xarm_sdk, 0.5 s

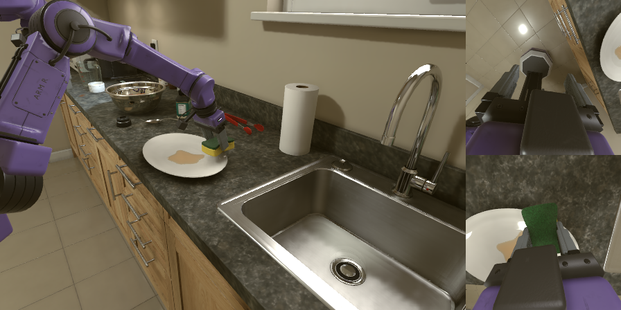R 547 -525 984, 30 -19 -94, -56 -83 0, 51. L 494 -35 1158, 0 0 -100, 0 -100 0, 94. Camera -273 -684 1364, 88 12 -45, 14 -99 2
right.set_servo_cartesian([547.0, -525.2, 983.7, -179.8, -20.8, -33.8])
right.set_gripper_position(458)
left.set_servo_cartesian([493.9, -34.6, 1158.2, -180.0, 0.0, 0.0])
left.set_gripper_position(850)

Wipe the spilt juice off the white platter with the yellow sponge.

right.set_servo_cartesian([524.2, -473.5, 958.4, -180.0, -20.7, -45.0])
right.set_gripper_position(447)
left.set_servo_cartesian([494.1, -34.9, 1158.2, -180.0, -0.1, 0.0])
